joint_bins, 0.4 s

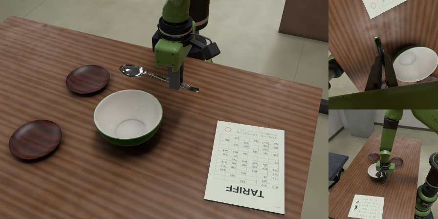R joints -60 50 121 -2 11 100, 168 296 775, 0 0 -100, 69 73 0, 10. Camera 396 833 1296, -24 -66 -71, -93 37 -3

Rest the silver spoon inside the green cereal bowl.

152 134 85 210 168 31 0
